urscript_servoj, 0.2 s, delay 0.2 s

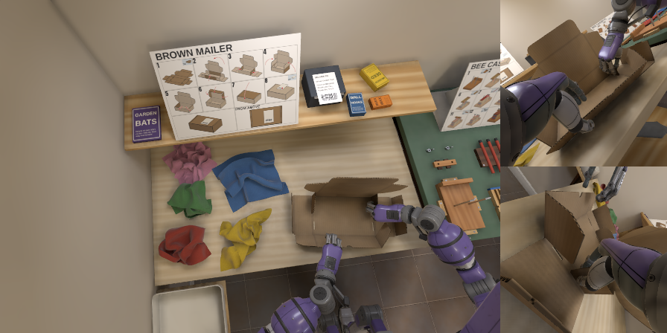R joints 52 30 -28 103 58 -67 -67, 531 -99 28, 46 -1 -89, 2 100 0, 0, tips 15 39 123, 21 53 126, 4 52 124, -12 53 121. L joints 35 61 -47 139 -9 -44 59, 409 111 70, 40 -20 -90, -80 41 -44, 44, tips 15 -18 124, 21 -77 125, 4 -77 126, -12 -77 122. Torso joints 388. Base. Camera 376 407 1216, 32 -3 -95, -13 -99 -1
servoj([0.9109, 0.5228, -0.4868, 1.7903, 1.0044, -1.1627, -1.1717]) # right
rq_move(255) # right
set_thumb([0.015, 0.039, 0.123]) # right
set_index([0.021, 0.053, 0.126]) # right
set_middle([0.004, 0.052, 0.124]) # right
set_ring([-0.012, 0.053, 0.121]) # right
servoj([0.6108, 1.0579, -0.8239, 2.4307, -0.1533, -0.7725, 1.0289]) # left
rq_move(138) # left
set_thumb([0.015, -0.018, 0.124]) # left
set_index([0.021, -0.077, 0.125]) # left
set_middle([0.004, -0.077, 0.126]) # left
set_ring([-0.012, -0.077, 0.122]) # left
set_torso([0.388])
set_base([0.000, 0.000, 0.0000])

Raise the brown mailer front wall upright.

servoj([0.9350, 0.5127, -0.4953, 1.7599, 1.0123, -1.1927, -1.1557]) # right
set_thumb([0.017, 0.050, 0.120]) # right
set_index([0.021, 0.043, 0.122]) # right
servoj([0.6087, 0.7431, -0.8789, 2.4468, -0.3086, -1.1781, 0.9773]) # left
rq_move(137) # left
set_thumb([0.015, -0.017, 0.124]) # left
